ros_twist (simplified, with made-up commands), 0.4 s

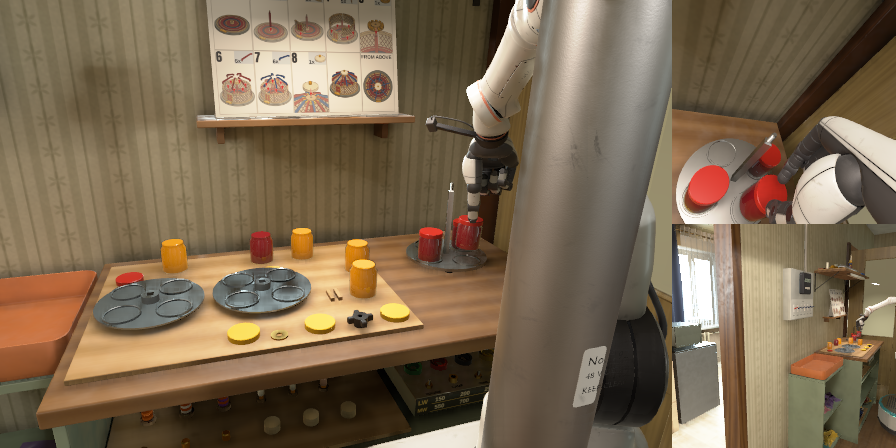R 643 -281 138, 0 0 -100, 78 -63 0, 14, tips 21 42 177, 22 90 178, 10 64 89, -14 61 79, -31 60 72. Base. Camera -219 321 443, 90 -28 -32, -30 -96 1

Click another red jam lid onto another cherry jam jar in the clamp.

twist: {linear: {x: -0.004, y: -0.006, z: -0.050}, angular: {x: 0.00, y: 0.00, z: 0.00}}
gripper: {position: 0.000}
thumb: {thumb_x: 0.000, thumb_y: 0.000, thumb_z: 0.000}
index: {index_x: 0.000, index_y: 0.000, index_z: 0.000}
middle: {middle_x: 0.000, middle_y: 0.000, middle_z: 0.000}
ring: {ring_x: 0.000, ring_y: 0.000, ring_z: 0.000}
little: {little_x: 0.000, little_y: 0.000, little_z: 0.000}
cmd_vel: {linear: {x: 0.000, y: 0.000}, angular: {z: 0.000}}
